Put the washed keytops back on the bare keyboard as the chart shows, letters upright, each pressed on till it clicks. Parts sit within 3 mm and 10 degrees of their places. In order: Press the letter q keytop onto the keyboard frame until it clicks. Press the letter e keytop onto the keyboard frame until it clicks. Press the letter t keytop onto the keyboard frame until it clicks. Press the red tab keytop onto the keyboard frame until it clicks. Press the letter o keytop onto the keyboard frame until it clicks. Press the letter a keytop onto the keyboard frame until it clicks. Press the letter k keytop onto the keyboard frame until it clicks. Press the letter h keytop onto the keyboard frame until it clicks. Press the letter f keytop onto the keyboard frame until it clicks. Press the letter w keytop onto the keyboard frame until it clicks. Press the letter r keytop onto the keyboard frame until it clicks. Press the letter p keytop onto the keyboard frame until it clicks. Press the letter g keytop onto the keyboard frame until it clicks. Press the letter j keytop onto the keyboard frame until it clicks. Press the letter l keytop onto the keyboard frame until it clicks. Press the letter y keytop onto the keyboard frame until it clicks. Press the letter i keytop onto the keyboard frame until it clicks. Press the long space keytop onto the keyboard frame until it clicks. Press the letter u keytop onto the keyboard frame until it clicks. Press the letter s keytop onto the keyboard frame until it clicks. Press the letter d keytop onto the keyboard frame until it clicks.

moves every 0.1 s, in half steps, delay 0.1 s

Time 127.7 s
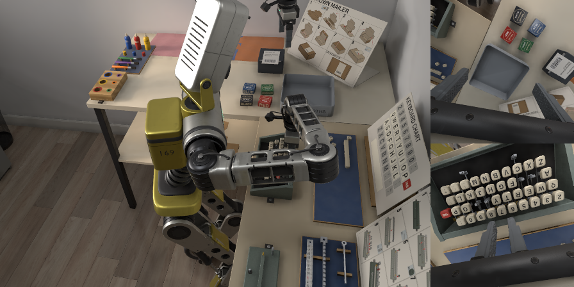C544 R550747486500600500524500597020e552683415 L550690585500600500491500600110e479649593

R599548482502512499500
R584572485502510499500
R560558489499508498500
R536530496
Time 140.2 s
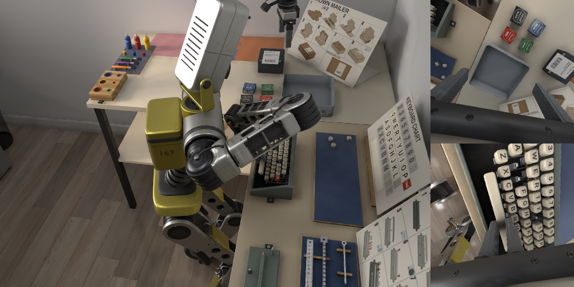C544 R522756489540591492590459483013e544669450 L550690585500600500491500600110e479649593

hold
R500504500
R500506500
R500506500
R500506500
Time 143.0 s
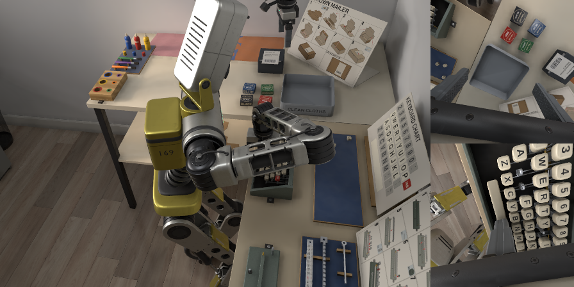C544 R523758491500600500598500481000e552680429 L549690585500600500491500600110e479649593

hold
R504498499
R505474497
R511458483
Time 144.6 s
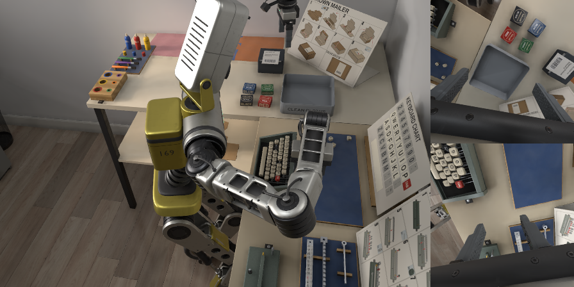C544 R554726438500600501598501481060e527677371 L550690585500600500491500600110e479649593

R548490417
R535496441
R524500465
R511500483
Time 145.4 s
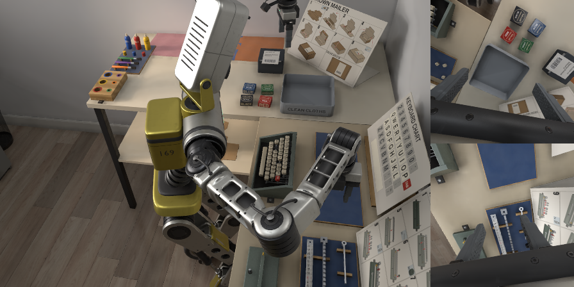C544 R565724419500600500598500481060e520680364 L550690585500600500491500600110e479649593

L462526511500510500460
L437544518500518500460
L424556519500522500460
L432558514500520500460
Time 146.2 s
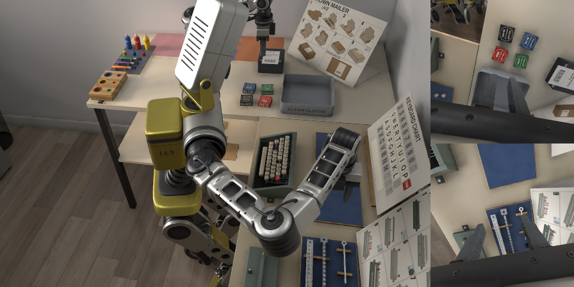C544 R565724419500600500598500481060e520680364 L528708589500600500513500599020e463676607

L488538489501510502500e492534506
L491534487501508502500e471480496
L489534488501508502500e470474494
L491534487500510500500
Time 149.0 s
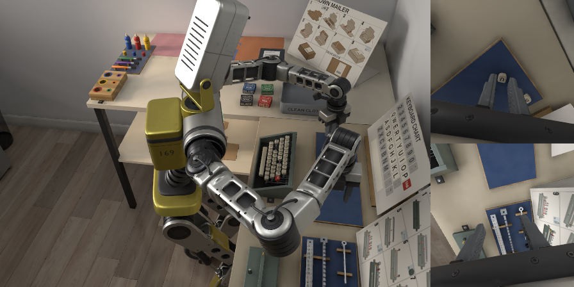C544 R565724419500600500598500481060e520680364 L590760523500600500587500549020e534712568

L501514502
L501526502
L501522502
L502508499500502500480
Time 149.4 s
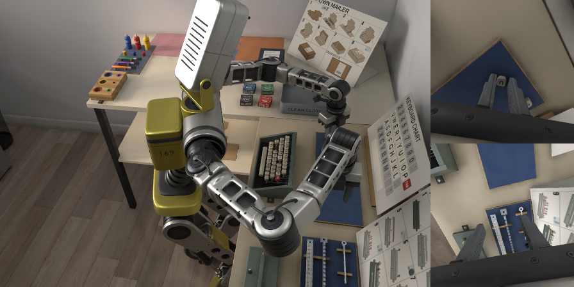C544 R566724419500600500598500481060e520680364 L590764524500600500587500549020e534713568

hold
L500500500500500500500
hold
L500498500
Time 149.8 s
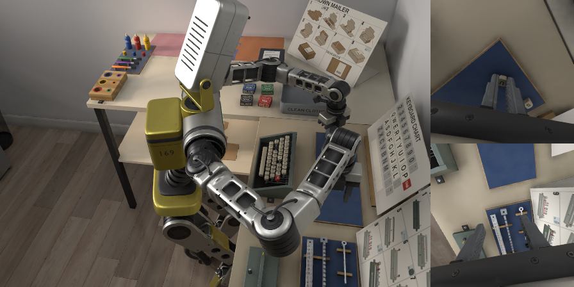C544 R565724419500600500598500481060e520680364 L591764524500600500588500548014e534713568

L500486500
L497472499
L483472489500492500500
L467476476500484500500
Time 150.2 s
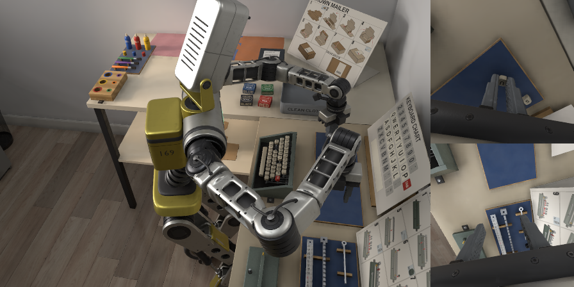C544 R565724419500600500598500481060e520680364 L590760523500600500587500549014e534712569

L446468459500474500500
L427454445500466500500e499490506
L412442436498460501500e506472501
L403442430499456503500e511452498
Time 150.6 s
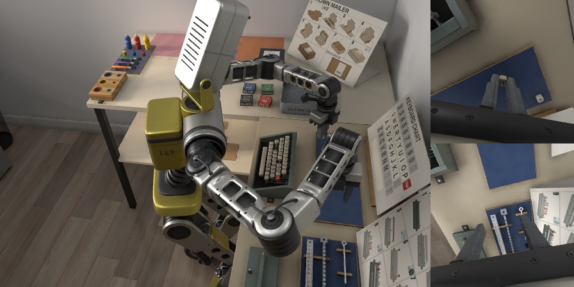C544 R566724419500600500598500481060e520680364 L577752514501600500575499566014e534711570

L399460428499454503500e514458486
L399482428499454503500e514476478
L401496427499454503500e518478469
L401500427498454501500e521484455
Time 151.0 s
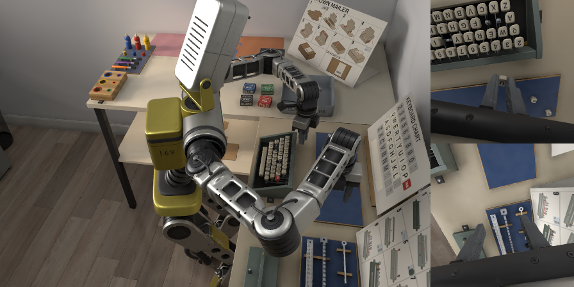C544 R565724419500600500598500481060e520680364 L556745499501600500549500587014e536704568

L411500434498458501500e519494456
L426502446498466501500
L448506462499476503500
L467512476501484502500
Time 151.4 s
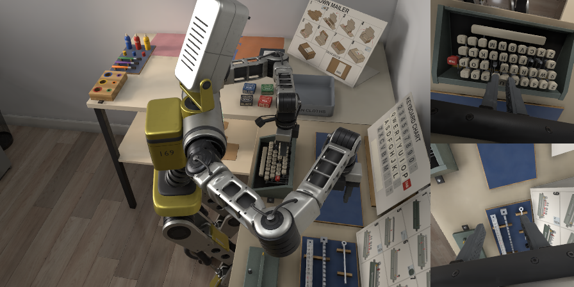C544 R565724419500600500598500481060e520680364 L539746486501600500523500597014e540702559

L485522488
L495528496
L499520498
L500508500
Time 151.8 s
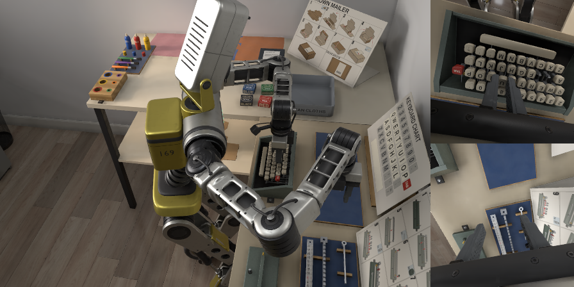C544 R566724419500600500598500481060e520680364 L536750484500600500518500598014e541704555

hold
hold
L503504501
L504508499
L503510498
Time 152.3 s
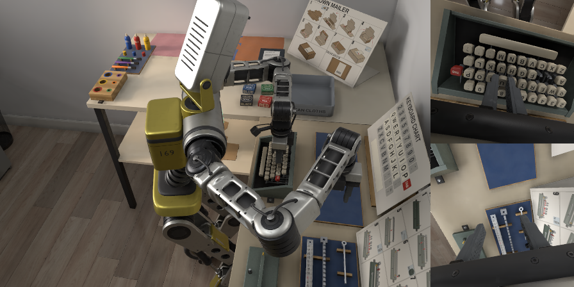C544 R565724419500600500598500481060e520680364 L536751484500600500519500598014e541705555

L502510499
hold
L502510499
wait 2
L500502500
L499496498
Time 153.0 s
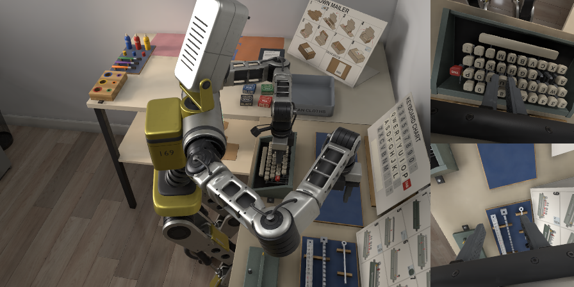C544 R565724419500600500598500481060e520680364 L536751484500600500519500598014e541705555

L497494499
hold
hold
hold
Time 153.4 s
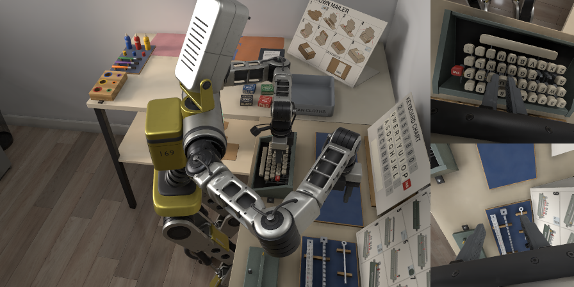C544 R565724419500600500598500481060e520680364 L536751484500600500519500598014e541705555

L504504499
L504508499
L502510499
L500508500
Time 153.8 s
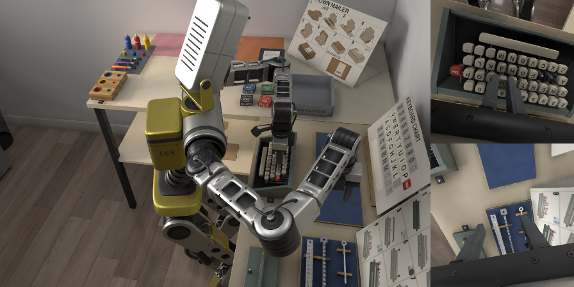C544 R565724419500600500598500481060e520680364 L537751484500600500519500598014e541705555

L500510500
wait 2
L498502501
L497496499
L497494499
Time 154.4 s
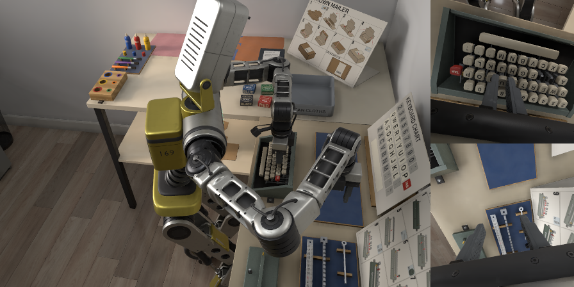C544 R566724419500600500598500481060e520680364 L537751484500600500519500598014e541705555

hold
hold
hold
L501504502
L503508501
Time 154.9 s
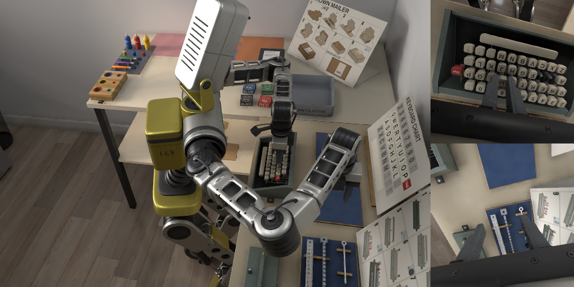C544 R566724419500600500598500481060e520680364 L536751484500600500519500598014e541705555

L502510499
L500508500
L500510500
L500510500498500501500
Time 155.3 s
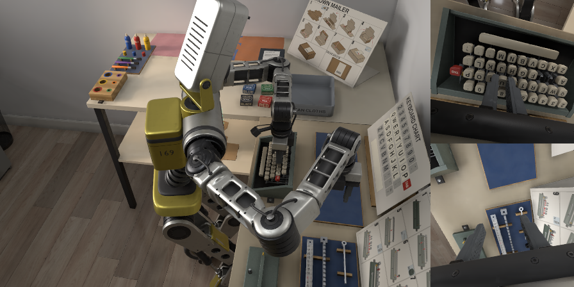C544 R565724419500600500598500481060e520680364 L537751484500600500519500598014e541705555

hold
hold
L499502498
L497496499
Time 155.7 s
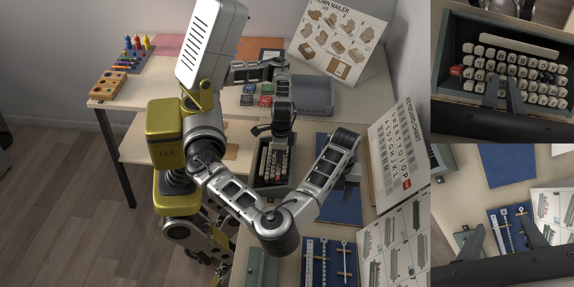C544 R565724419500600500598500481060e520680364 L537751484500600500519500598014e541705556

L497494499
hold
hold
hold
L503504501
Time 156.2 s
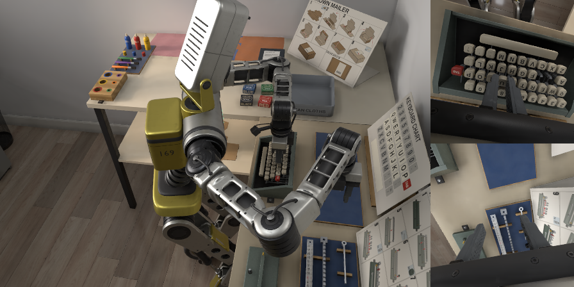C544 R566724419500600500598500481060e520680364 L536751484500600500519500598014e541705555

L504508499
L504510499
L502508499
L502510499
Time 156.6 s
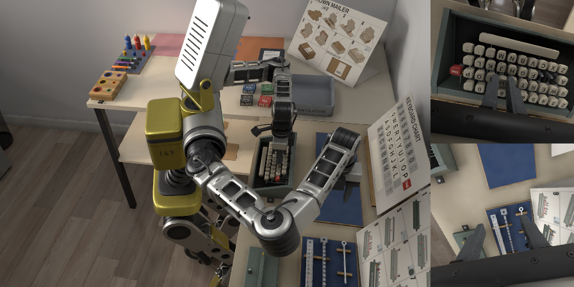C544 R565724419500600500598500481060e520680364 L537751484500600500519500598014e541705556

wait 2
L499502498
L497496499
L496494501
hold
L500498500
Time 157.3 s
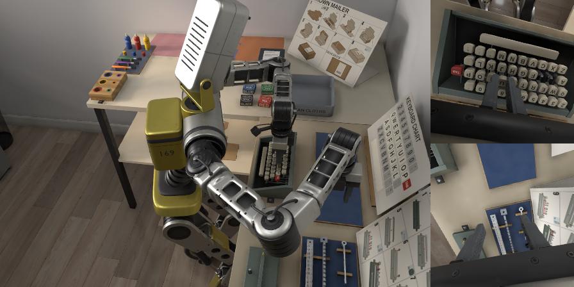C544 R566724419500600500598500481060e520680364 L536751484500600500519500598014e541705555

hold
hold
L502504499
L503508498
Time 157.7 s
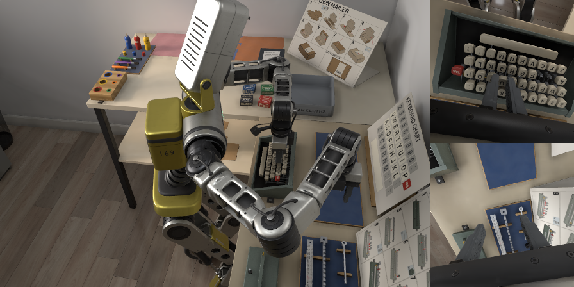C544 R566724419500600500598500481060e520680364 L536751484500600500519500598014e541705555

L502510499
L500510500
hold
hold
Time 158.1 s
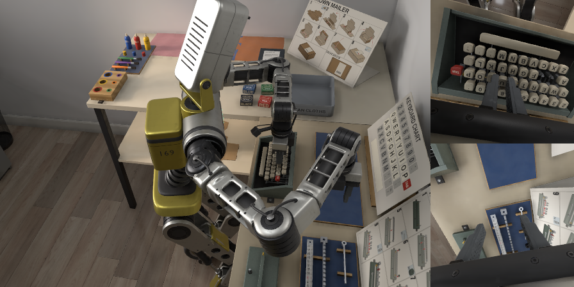C544 R565724419500600500598500481060e520680364 L537751484500600500519500598014e541705555

L498502501
L497496502
L497494502
hold
hold
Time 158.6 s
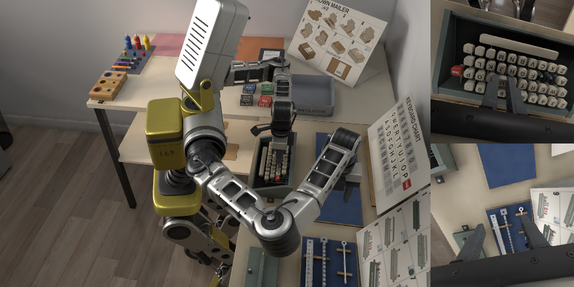C544 R565724419500600500598500481060e520680364 L536751484500600500519500598014e541705555

hold
L502504499
L504508499
L503510501
L500508500
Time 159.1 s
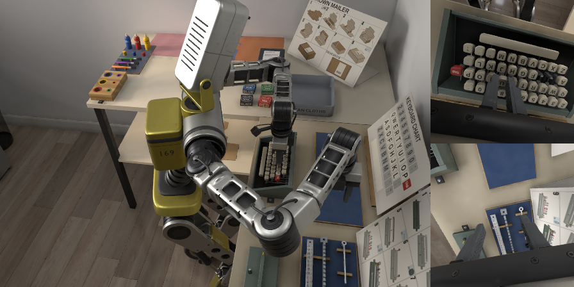C544 R565724419500600500598500481060e520680364 L537751484500600500519500598014e541706555

hold
L500510500
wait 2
L498502501
L497496499
L497494499
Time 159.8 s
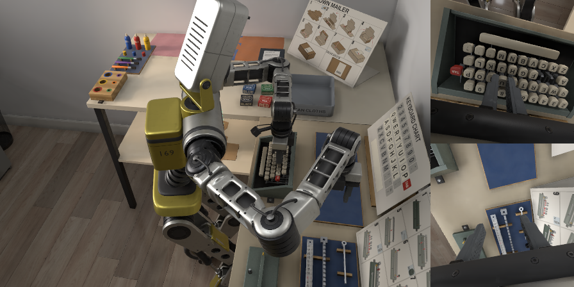C544 R565724419500600500598500481060e520680364 L537751484500600500519500598014e541706556

hold
hold
hold
L503500501498498489500
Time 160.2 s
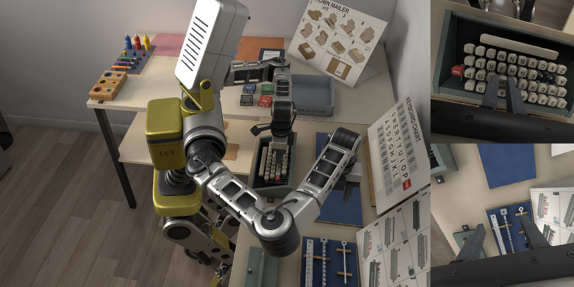C544 R566724419500600500598500481060e520680364 L536751484500600500519500598014e541705555

L504500499497498481500
L503502501497498485500
L502504499
L500504500
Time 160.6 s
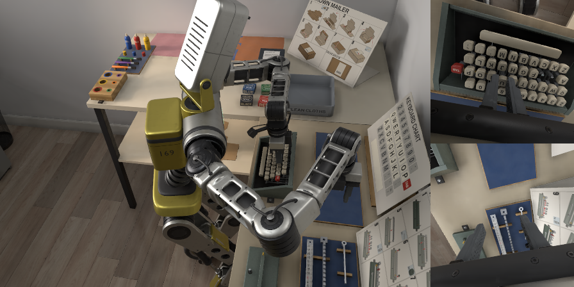C544 R565724419500600500598500481060e520680364 L537751484509600498517500598014e541705556

L500506500
L500506500
L500508500
hold
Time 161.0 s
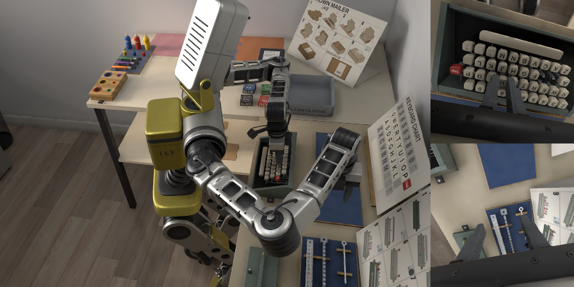C544 R565724419500600500598500481060e520680364 L537752484509600498517500598014e540705556

hold
L500506500500500500510
L500506500500500500505
hold
L500506500500500500500
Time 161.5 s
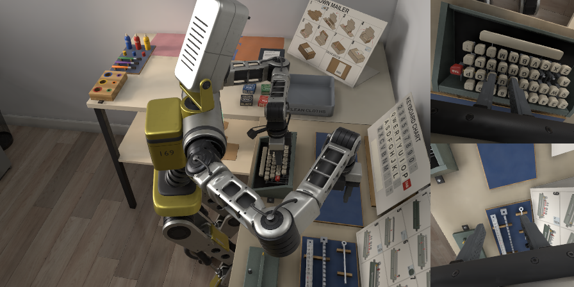C544 R565724419500600500598500481060e520680364 L537752484509600498517500598021e540705556

L500504500
L500498500501500504500
L500492500501502509500
L497490499502502513500
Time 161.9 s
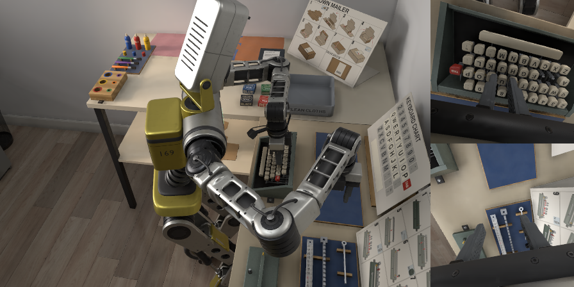C544 R565724419500600500598500481060e520680364 L537752484508600499517500598019e540705556

L497494499502502513500
hold
L500500500
hold
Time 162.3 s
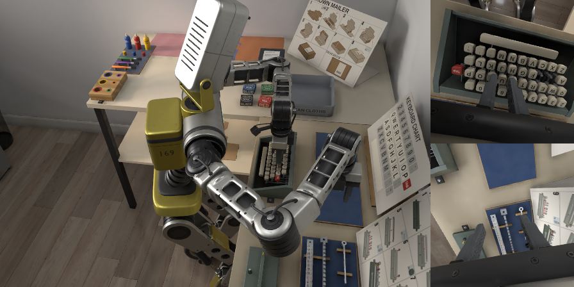C544 R565724419500600500598500481060e520680364 L536750484500600499519500598019e541705555

hold
L500500500500500500481
hold
hold
hold
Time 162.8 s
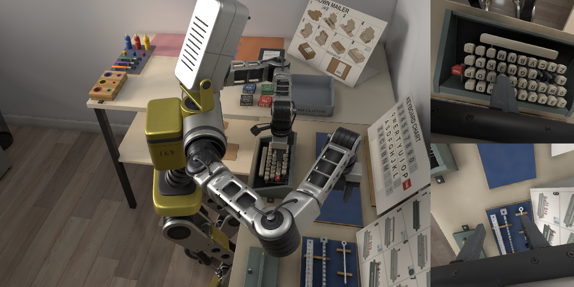C544 R565724419500600500598500481060e520680364 L536750484500600499519500598000e541705555

L500510500
L500526500
L500528500
L500522500
hold
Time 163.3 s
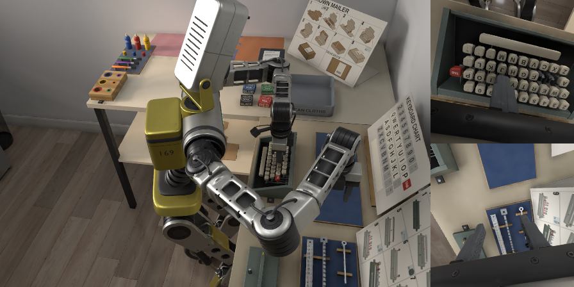C544 R565724419500600500598500481060e520680364 L536752484501600499519501598000e540706556

hold
L499522503501500502500
L501510502
L501488502e502486499
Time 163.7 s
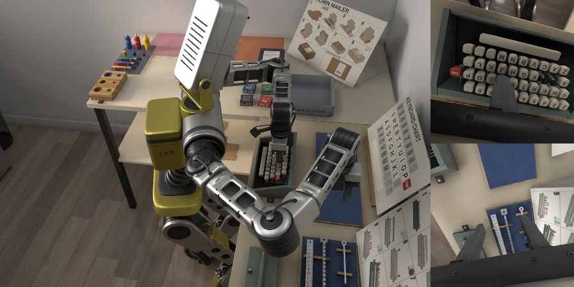C544 R565724419500600500598500481060e520680364 L536752484501600499519501598000e540706556

L509474506501500502520
L524472515
L548484526500498500500
L574494540
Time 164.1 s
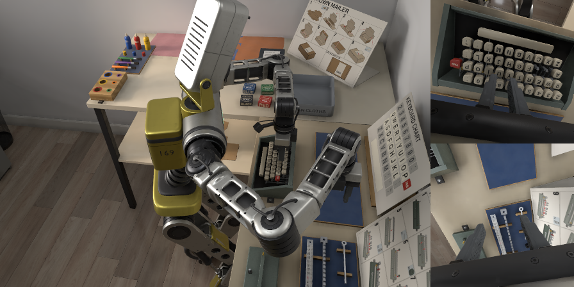C544 R565724419500600500598500481060e520680364 L540748486500600500519500598020e540703557

L593498549500498500500
L604500556500496500500
L608504558
L611512558
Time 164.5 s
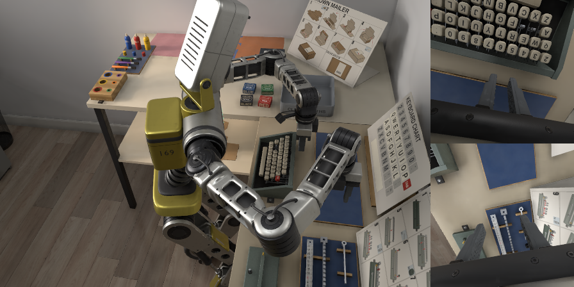C544 R565724419500600500598500481060e520680364 L560747496499600500516500599020e538702564

L611522558501498497500
L612534560501496497500e501502497
L612542560e506504484
L611544558502496499500e511506469
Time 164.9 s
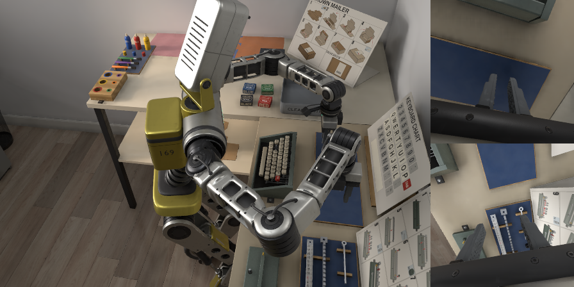C544 R565724419500600500598500481060e520680364 L581752507500600500515500599020e537703565

L603538554
L590528546
L571516535
L546508522501498497500
